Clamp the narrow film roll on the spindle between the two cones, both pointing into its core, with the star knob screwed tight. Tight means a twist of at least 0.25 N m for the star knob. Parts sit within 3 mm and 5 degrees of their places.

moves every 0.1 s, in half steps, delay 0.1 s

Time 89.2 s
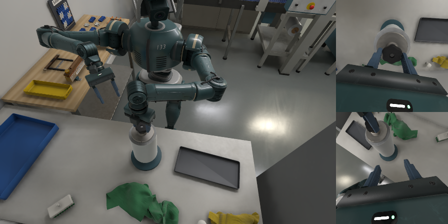C552 R442650381535580451418502443064e361617450 L477661351500600500590500457052e548620373

L502498501500528500500
L502498501500526500500
L502498501500518500500
hold
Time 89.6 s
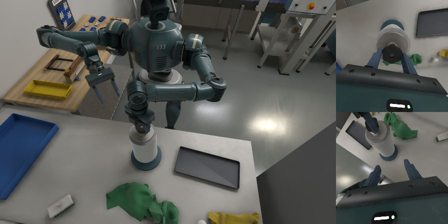C552 R442650381535580451418502443064e361617450 L477661351500600500581500442052e548620373

hold
L500498500500514500500
L500498500500526500500
L500498500500530500500
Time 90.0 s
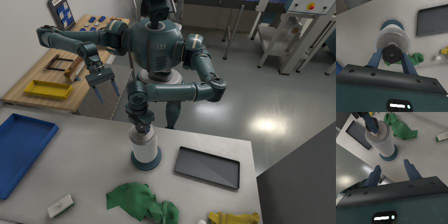C552 R442650381535580451418502443064e361617450 L477661351500600500578500437052e548620373

L502498501500528500500
L502498501500518500500
L502498501500510500500
hold
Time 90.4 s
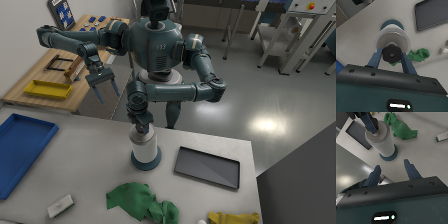C552 R442650381535580451418502443064e361617450 L477661351500600500567500426051e548621373

hold
L502498501500506500528
hold
hold
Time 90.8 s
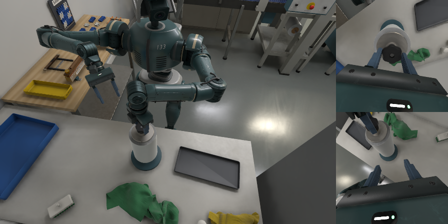C552 R442650381535580451418502443064e361617450 L477660351501600500566500425056e548621373

hold
hold
L500502500500500500500
R498506495 L500498500
